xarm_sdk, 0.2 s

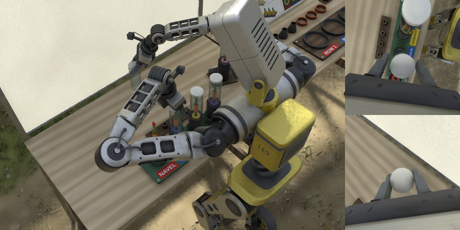R 608 111 156, 36 44 -82, 78 -63 0, 46. L 263 165 242, 0 -30 -96, -100 0 0, 64. Base. Camera -386 707 1261, 49 -39 -78, -65 -76 -3
right.set_servo_cartesian([607.7, 110.7, 156.2, -180.0, -34.5, 51.0])
right.set_gripper_position(353)
left.set_servo_cartesian([263.0, 165.2, 241.7, 180.0, -17.2, -90.1])
left.set_gripper_position(492)
base.move(0.0, 0.0, 0.0)

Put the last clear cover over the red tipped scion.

right.set_servo_cartesian([583.6, 120.4, 183.8, -180.0, -34.5, 55.8])
right.set_gripper_position(335)
left.set_servo_cartesian([263.0, 165.2, 252.3, 180.0, -17.2, -90.0])
base.move(-0.2, 0.0, 0.0)
